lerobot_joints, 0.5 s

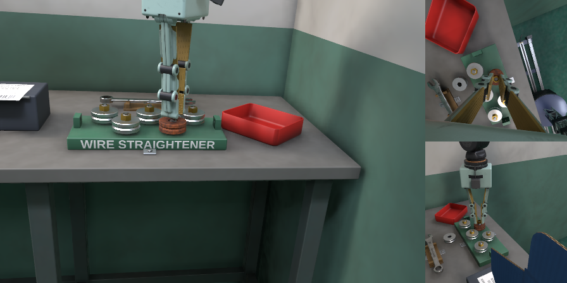R joints -27 54 81 0 45 -124, 845 421 83, 0 0 -100, -48 -88 0, 18. Torso joints 153. Camera 789 -317 307, 17 91 -37, 99 -16 7
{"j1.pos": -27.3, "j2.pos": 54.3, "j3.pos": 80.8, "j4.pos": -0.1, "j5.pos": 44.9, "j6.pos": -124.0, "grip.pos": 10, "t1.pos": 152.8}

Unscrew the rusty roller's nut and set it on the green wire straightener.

{"j1.pos": -27.4, "j2.pos": 54.2, "j3.pos": 80.8, "j4.pos": -0.2, "j5.pos": 45.1, "j6.pos": -157.5, "grip.pos": 8, "t1.pos": 152.9}
